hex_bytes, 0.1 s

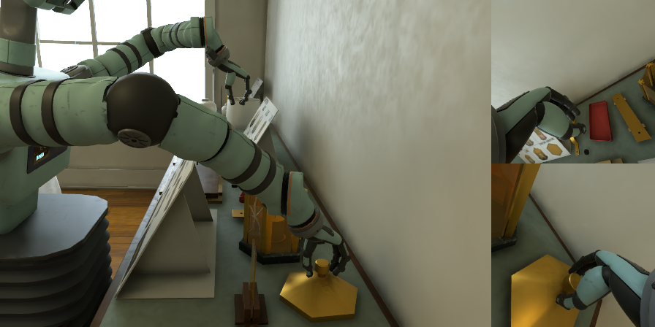R 163 408 628, -1 100 1, 95 0 31, 39, tips 13 14 104, 18 65 105, 3 65 105. L -18 134 1025, 0 100 0, -92 0 -39, 16, tips 12 -26 105, 18 -53 105, 4 -54 105. Base. Camera 469, 1 29 96, 100 -3 0

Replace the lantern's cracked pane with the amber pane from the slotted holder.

8077E77A78057FF81C8ED80082D8007FF7E78008007E77FF8678158407DC8127E4CE5800800800800800800800800800800800800
